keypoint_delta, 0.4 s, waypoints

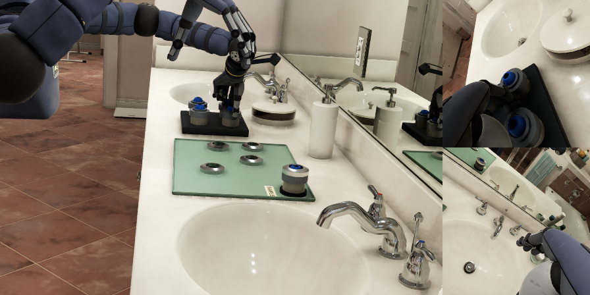R -7 162 1024, 0 100 0, 100 0 -1, 96, tips 15 -12 123, 21 106 124, 4 106 125, -13 107 122, -28 104 102. L 63 433 1779, 0 100 0, 26 0 -97, 58, tips 15 -10 125, 24 -83 126, 7 -83 125, -10 -40 66, -21 -39 59. Base. Camera 497, 2 29 96, 100 -8 0

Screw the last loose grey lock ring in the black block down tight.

R500500500 L501500500496501507505501494t500496500i500505500m500505500r500500500l500500500 B500500500
